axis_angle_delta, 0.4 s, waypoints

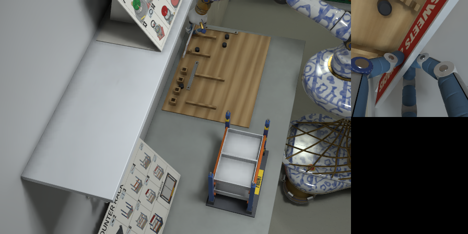R 771 -128 109, 35 0 -94, 94 0 35, 3, tips 0 -16 147, 5 3 146, -6 3 146. Base. Camera 302 1301 1684, 21 -50 -84, -96 -28 -8

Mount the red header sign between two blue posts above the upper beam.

position: -0.1 0.0 2.9; gripper: 0.5; thumb: 0.0 1.6 -0.8; index: -1.9 -1.1 -1.4; middle: 1.8 -1.0 -1.3
base: 0.0 0.0 0.0
